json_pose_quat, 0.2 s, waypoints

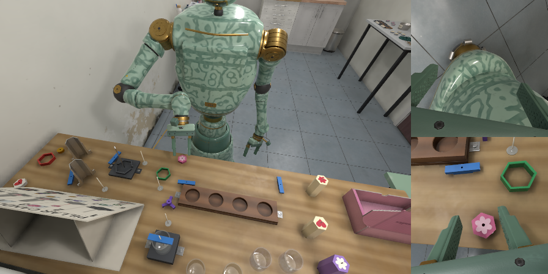R 449 -71 892, 63 15 -77, 23 -97 0, 51. L 39 289 473, 39 -18 -90, 61 -68 40, 110. Base. Camera 931 103 1522, -68 -11 -72, -18 98 3
{"right": {"position": [0.449, -0.071, 0.892], "rotation": [0.039, -0.933, -0.110, -0.340], "gripper": 0.051}, "left": {"position": [0.039, 0.289, 0.473], "rotation": [0.161, 0.905, 0.365, 0.150], "gripper": 0.110}, "base": [0.000, 0.000, 0.000]}

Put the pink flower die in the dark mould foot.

{"right": {"position": [0.450, -0.072, 0.891], "rotation": [0.038, -0.934, -0.108, -0.340]}}
